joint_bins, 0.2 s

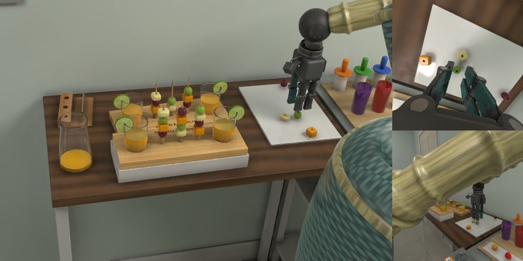R joints 148 56 28 124 -69 -68 -26, 587 -333 68, -1 1 -100, 96 -29 -1, 27. Torso joints 539. Base. Camera -300 770 955, 62 -51 -59, -60 -80 7

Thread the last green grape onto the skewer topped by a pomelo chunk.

127 128 127 128 127 129 128 62 128 128 128 128
